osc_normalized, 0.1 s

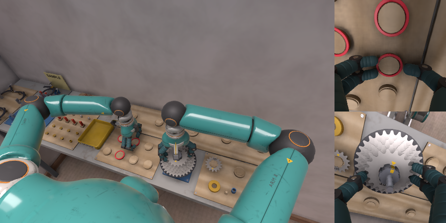R 340 -46 100, -1 3 -100, -40 92 3, 74, tips 0 -49 146, 12 43 147, -12 42 147. L 391 179 8, -1 -1 -100, 100 0 -1, 38, tips 0 29 130, 12 -26 131, -12 -26 131. Base. Camera 13 -206 749, 59 31 -74, 36 -93 -10

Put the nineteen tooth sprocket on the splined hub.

[0.000, 0.000, 0.000, 0.000, 0.000, 0.000, -0.23, 0.000, -0.007, 0.000, 0.000, 0.008, 0.000, 0.000, 0.008, 0.000, 0.000, 0.000, 0.000, 0.000, 0.000, 0.000, 0.49, 0.000, 0.030, -0.006, 0.000, -0.049, -0.006, 0.000, -0.049, -0.006, 0.000, 0.000, 0.000]
